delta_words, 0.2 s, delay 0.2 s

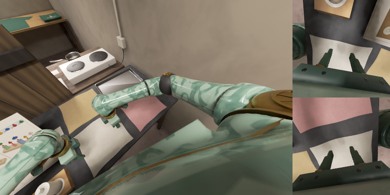R -182 559 208, -1 100 -1, 66 0 -75, 52. L -335 555 56, 0 100 0, -69 0 72, 54. Base. Head -28 55. Camera 628, 0 82 57, 100 0 0

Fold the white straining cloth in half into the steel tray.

R down 3 away 1 ccw 3 L down 7 tipaway 0
